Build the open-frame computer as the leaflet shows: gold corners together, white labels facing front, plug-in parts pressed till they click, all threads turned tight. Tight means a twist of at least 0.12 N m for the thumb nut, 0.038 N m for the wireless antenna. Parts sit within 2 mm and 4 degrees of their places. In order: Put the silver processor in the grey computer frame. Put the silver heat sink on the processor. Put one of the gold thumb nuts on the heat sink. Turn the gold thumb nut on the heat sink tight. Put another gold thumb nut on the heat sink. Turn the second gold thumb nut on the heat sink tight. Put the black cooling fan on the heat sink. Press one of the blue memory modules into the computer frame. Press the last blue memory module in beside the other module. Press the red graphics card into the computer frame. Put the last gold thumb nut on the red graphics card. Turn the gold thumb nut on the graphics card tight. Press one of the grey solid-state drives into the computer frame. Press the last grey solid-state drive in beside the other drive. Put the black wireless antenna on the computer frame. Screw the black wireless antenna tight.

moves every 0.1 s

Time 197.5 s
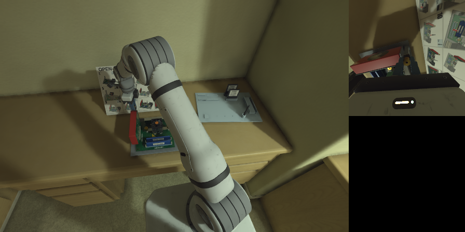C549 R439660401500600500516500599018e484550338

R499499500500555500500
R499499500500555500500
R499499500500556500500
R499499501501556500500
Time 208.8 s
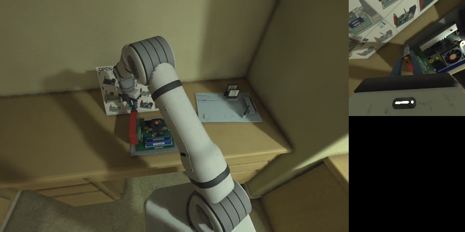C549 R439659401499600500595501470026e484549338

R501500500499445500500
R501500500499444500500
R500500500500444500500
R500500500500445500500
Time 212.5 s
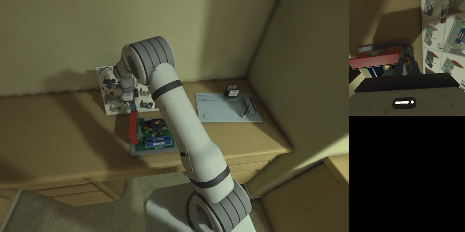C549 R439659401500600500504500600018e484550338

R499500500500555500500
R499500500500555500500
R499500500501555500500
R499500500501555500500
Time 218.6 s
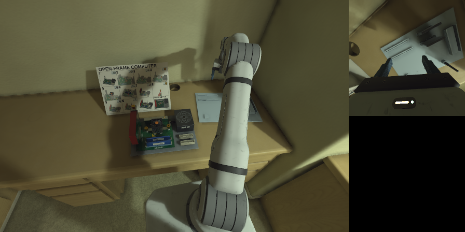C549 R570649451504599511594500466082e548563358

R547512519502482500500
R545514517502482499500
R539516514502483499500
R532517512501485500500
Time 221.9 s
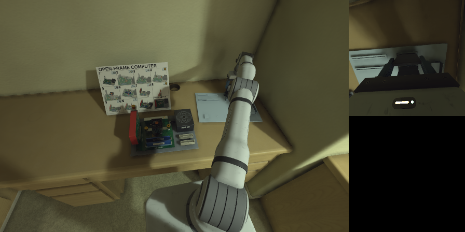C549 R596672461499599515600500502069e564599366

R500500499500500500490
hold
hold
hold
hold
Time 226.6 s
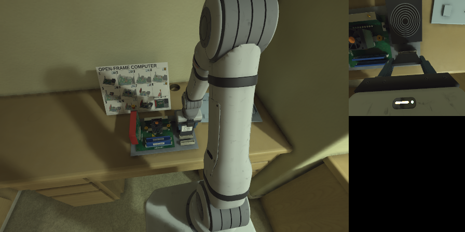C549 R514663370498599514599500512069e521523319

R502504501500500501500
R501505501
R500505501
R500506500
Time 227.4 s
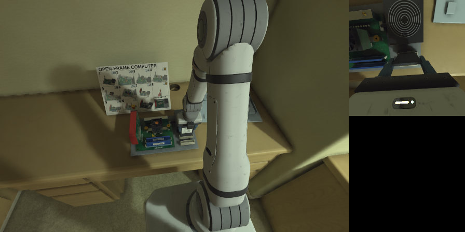C549 R514668370497599514599501512069e521526324

hold
hold
R500500500
hold
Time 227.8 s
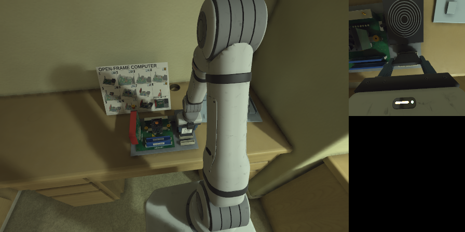C549 R514669370497599515599501512069e521526324

R500503500
R500506500
R500507500
R500507500
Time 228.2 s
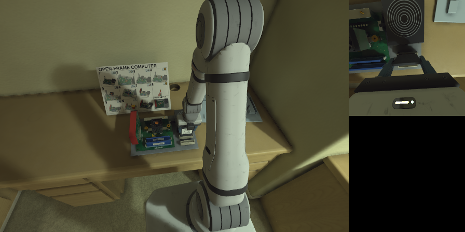C549 R514670370497599515599501512069e521527326

R500509499
R500512500
R500513500
R500515500
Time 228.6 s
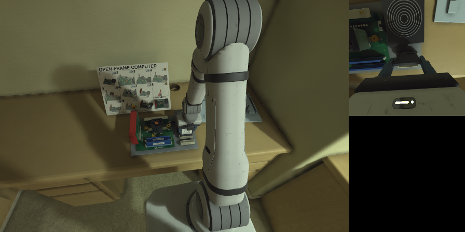C549 R514671371497599516599501512069e521527328

hold
hold
hold
R500509499
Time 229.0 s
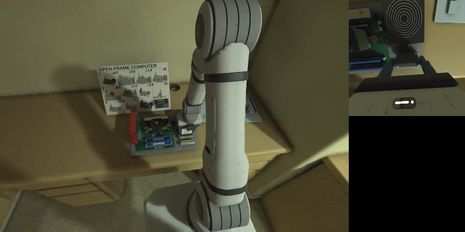C549 R514671371497599516599501512069e521527328

R500504499
R500501499
R500498499
R500497499
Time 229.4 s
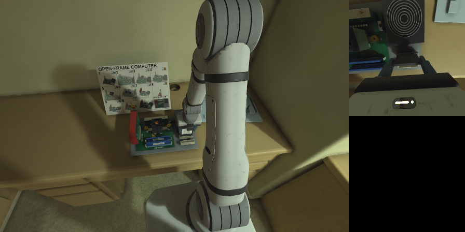C549 R514671370497599515599501512069e521527326

hold
hold
R500499500499500500510
R500500500
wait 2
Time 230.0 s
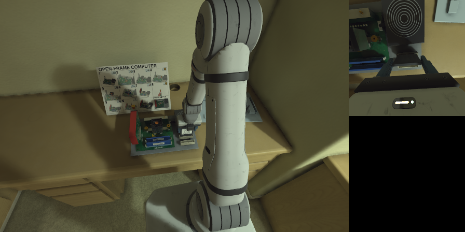C549 R514671370497599515599501512079e521527327

hold
R500500499500500500500
hold
hold
hold
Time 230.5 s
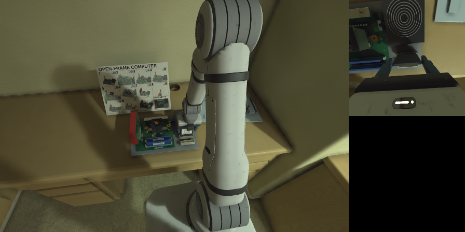C549 R514671370497599515599501512079e521527327

R500490500
R500478500
R501467500
R503462502
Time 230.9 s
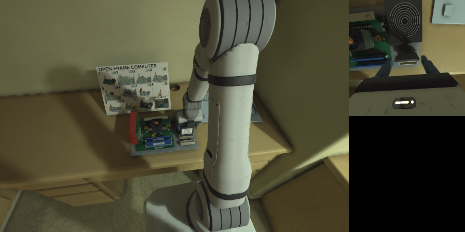C549 R514662370497599515599501512079e522522319

R514465513499501500500
R526472525498501500503
R534481533498501499500
R537488535498502499500
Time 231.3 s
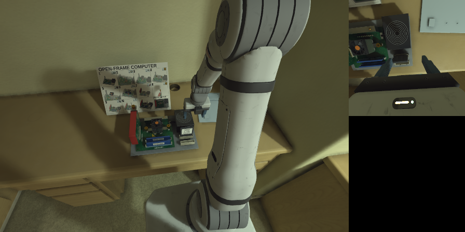C549 R524650379498599513599501511082e527520313

R539492536498502499500
R539495537498502500500
R539497537498501500500
R539498537498501499500
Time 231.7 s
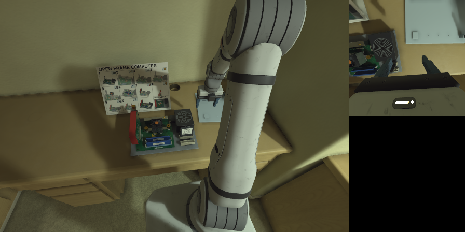C549 R540647395498600510600501509082e534525323

R539500537498502499500
R539501537
R539502537499501499500
R539502537498502499500
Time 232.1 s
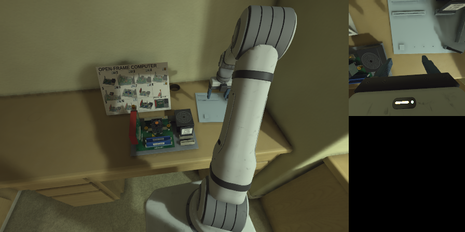C549 R557647412499600507600501507082e542534335

R539504537
R539506536499501499500
R539507536499501499500
R538508536498502499500
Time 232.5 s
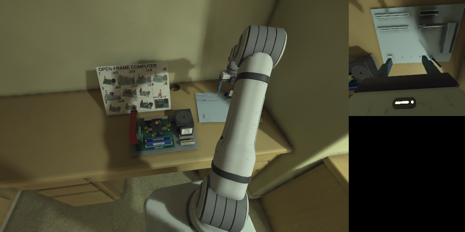C549 R575649428499600504600500505082e551548347

R538510536498502500500
R537512536499502500500
R534516532499502499500
R529518527499501499500
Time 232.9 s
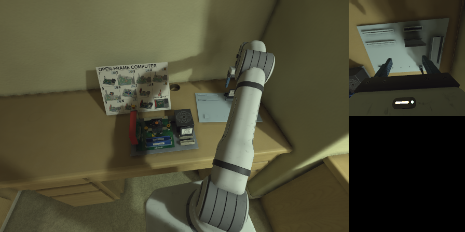C549 R590655443500600500600500502082e560570359

R519518519
R510516510
R504509504
R501502501500501500500
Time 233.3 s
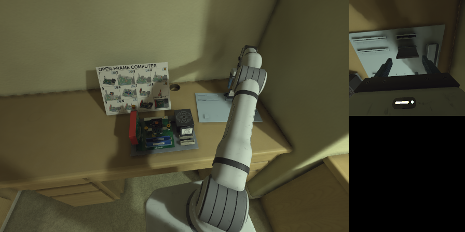C549 R596661448500600500600500502082e564584363

hold
hold
hold
R500500500
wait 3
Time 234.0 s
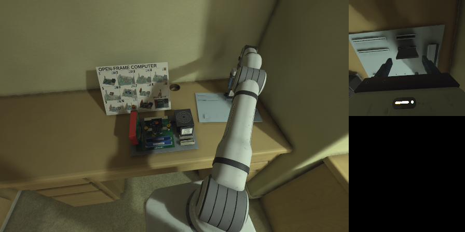C549 R596661448500600500600500501082e564585363

R500509500
R500519500
R500523500
R500519500
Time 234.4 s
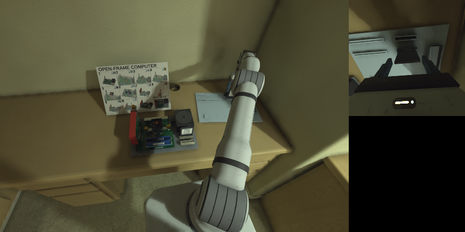C549 R596669448500600500600500501082e564588364

R500514500
R500510500
hold
hold
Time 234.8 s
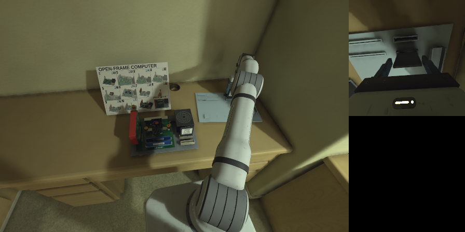C549 R596672448500600500600500501082e564591364

hold
R500500500500500500460
R500500500500500500460
R500500500500500500460
R500500500500500500460
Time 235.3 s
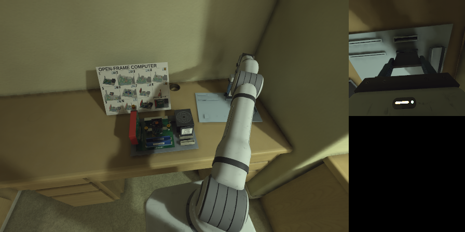C549 R596672448500600500600500501069e564591364

R500500500500500500490
R500500500500500500490
R500500500500500500490
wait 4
R500491500
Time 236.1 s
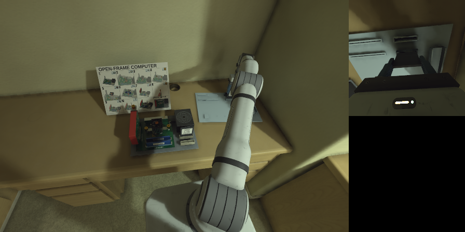C549 R596672448500600500600500501069e564591364

R500482500
R500474499
R499470497
R490466489500499500500
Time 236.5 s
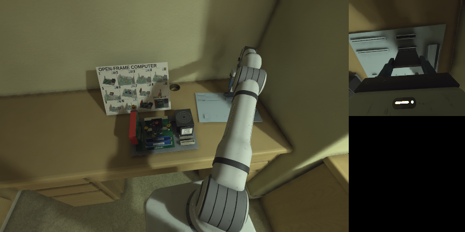C549 R595661447500600500600500501069e564585363

R480464479
R473467470500499500500
R470472467
R468477465499498500500
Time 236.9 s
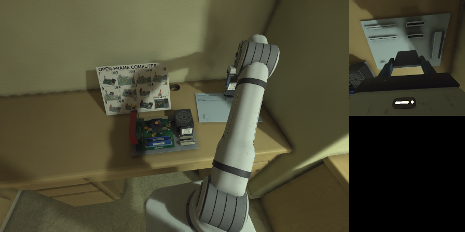C549 R583648435500600500600500503069e557559354

R466479464
R466481463
R466483463499499501500
R466485463499498501500
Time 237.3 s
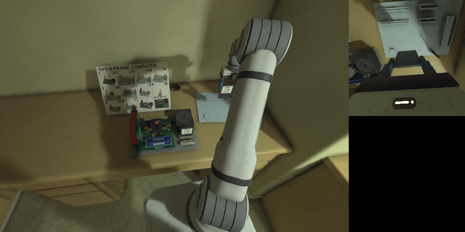C549 R569640419500600500600500505069e548541341

R465486463
R465487462500499500500
R464489462500498500500
R465491462
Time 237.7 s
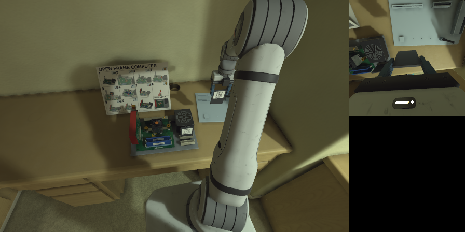C549 R553635402500600500600500507069e540528327

R465492462499499501500
R464494462499499501500
R464497461499498500500
R464500462
